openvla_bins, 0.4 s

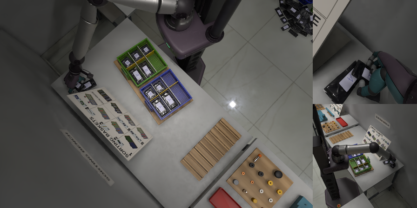R -462 -105 1229, 0 16 99, -64 76 -12, 30, tips 17 15 108, 16 78 108, 6 44 68, -10 40 61, -21 39 55. Base. Camera 1972, 0 -16 -99

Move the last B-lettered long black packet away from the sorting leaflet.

128 126 113 128 128 128 40 128 128 128 128 128 128 128 128 126 128 128 127 128 129 126 128 128 128
